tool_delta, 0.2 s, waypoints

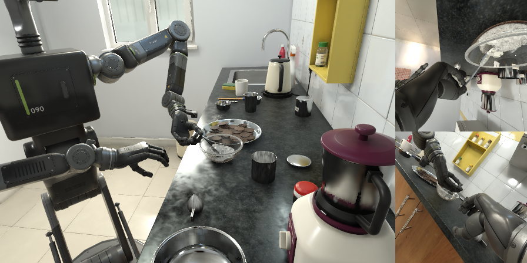R -156 424 666, 52 82 24, 74 -57 35, 44, tips 15 17 124, 21 76 126, 4 76 126, -12 77 122, -27 79 109. L -17 371 769, 64 -17 -75, 34 -81 47, 0, tips 16 -42 124, 22 -54 120, 2 -51 119, -13 -73 122, -27 -75 109. Camera 1410, -3 42 91, 100 6 0

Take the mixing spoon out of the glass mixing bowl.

R500500500500500500501t500500500i500500500m500500500r500500500l500500500 L501534522491510488500t500477490i498511494m502509494r501500500l500500500
